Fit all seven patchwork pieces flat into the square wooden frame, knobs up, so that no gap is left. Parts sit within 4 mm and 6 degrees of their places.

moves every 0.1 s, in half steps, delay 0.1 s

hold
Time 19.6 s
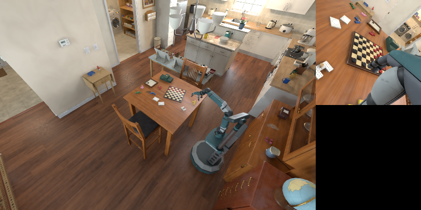C550 R632833563500600500433500574096t515488623i524605624m506606625e710812482

hold
Ri501500500
Ri502500500m501500500
Rm502500500
hold
hold
Ri501500500
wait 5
Re502490496
Re504484495
R500502500e504480495
Re504482495
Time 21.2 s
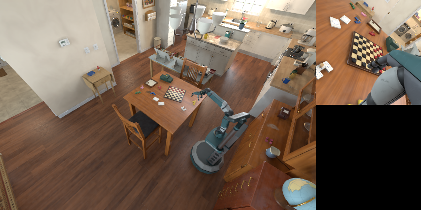C550 R632833563500600500433500574096t515488623i524605624m506606625e711810482

Re504480495
Re506478494
Re506474494
Re506472494
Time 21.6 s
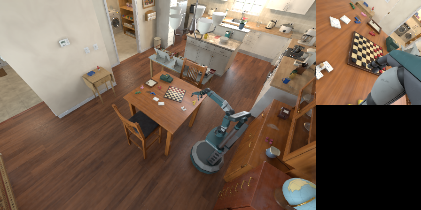C550 R632833563500600500433500574096t515488623i524605624m506606625e712806481

Re506470494
Re506468494
Re506464494
Re504462495
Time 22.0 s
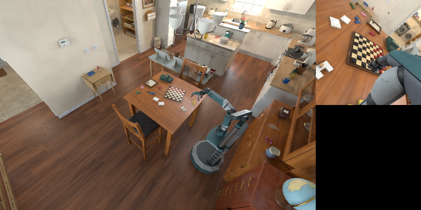C550 R632833563500600500433500574096t515488623i524605624m506606625e713800480

Re504462495
Re504460495
Re502458496
Re503456498
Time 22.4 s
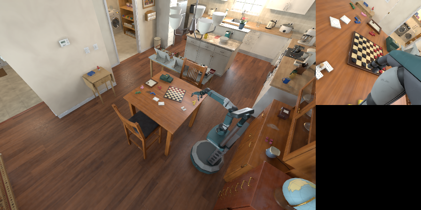C550 R632833563500600500433500574096t515488623i524605624m506606625e713792479

Re502456499
Re502456499
Re500456500
Re500456500
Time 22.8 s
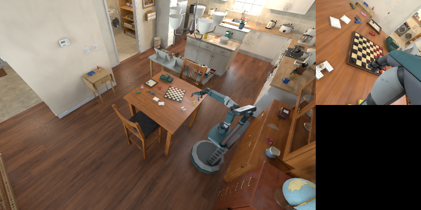C550 R632833563500600500433500574096t515488623i524605624m506606625e714782478

Re498456501
Re497456502
Re498456504
Re496456505
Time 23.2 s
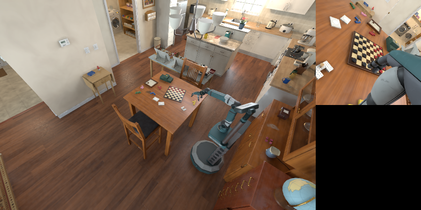C550 R632833563500600500433500574096t515488623i524605624m506606625e714773479

Re496456505
Re494456506
Re494456506
Re493458507
